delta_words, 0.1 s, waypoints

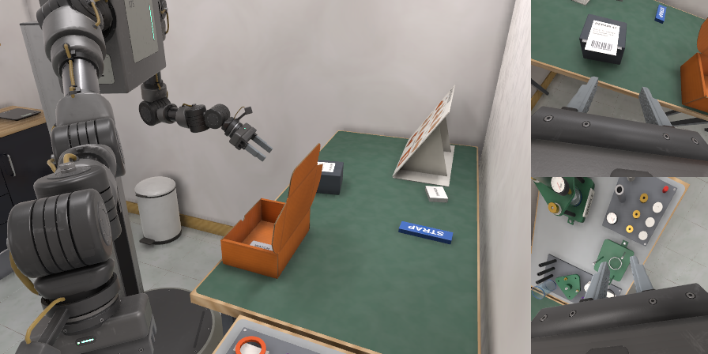R -167 407 275, 14 97 -22, -97 9 -21, 34. L -15 526 1290, 78 57 -25, -31 0 -95, 67. Base. Camera 1476, -1 43 90, 100 3 0

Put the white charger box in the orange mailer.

R up 1 tipaway 0 L near 1 tipaway 0 B500500572
